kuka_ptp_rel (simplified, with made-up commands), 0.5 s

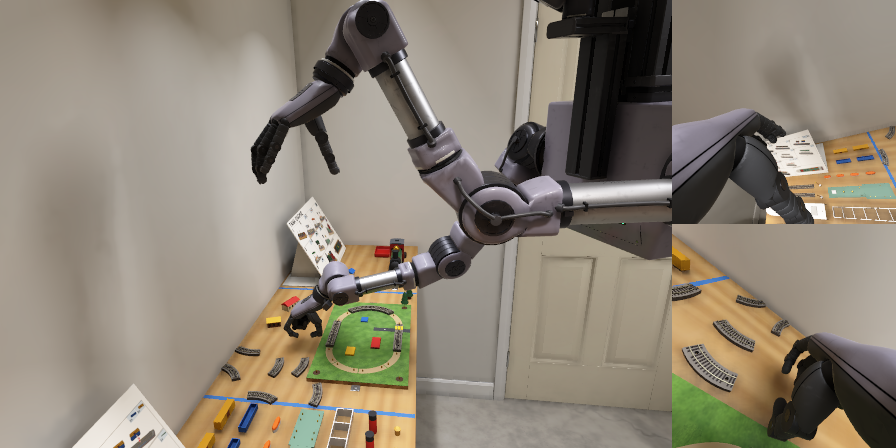R joints 23 17 56 3 -46 22, 581 -475 900, -1 0 -100, 90 -43 -1, 20, tips 16 22 108, 23 71 109, 5 44 74, -11 40 66, -27 38 59. L joints 80 -22 71 162 115 -172, 623 -33 1484, 0 0 -100, -100 0 0, 96, tips 15 12 123, 26 -105 124, 5 -106 125, -16 -106 122, -40 -102 103. Torso joints 790. Base. Camera 713 636 1606, -20 -93 -30, -97 23 -5

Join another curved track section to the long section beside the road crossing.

R: PTP_REL {A1 0.45, A2 -0.06, A3 -0.47, A4 0.01, A5 0.12, A6 -0.10}
R: GRIP(20.6)
L: PTP_REL {A1 0.22, A2 0.11, A3 -0.29, A4 0.11, A5 -0.16, A6 0.02}
SET_base({forward 23.1, left 11.9, turn_left 0.05})
